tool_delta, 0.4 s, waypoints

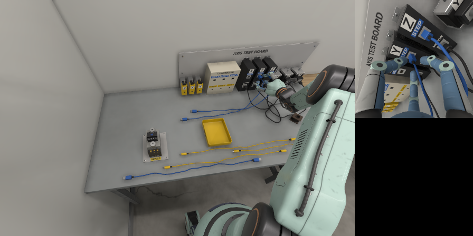R 500 570 689, -14 28 95, 3 96 -28, 33, tips 0 -25 147, 21 12 147, -21 12 147. Base. Head -8 54. Camera 1542, 0 81 59, 100 0 0

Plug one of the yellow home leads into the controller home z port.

R481495439501500500499t500501500i499500500m501500500 B500500500
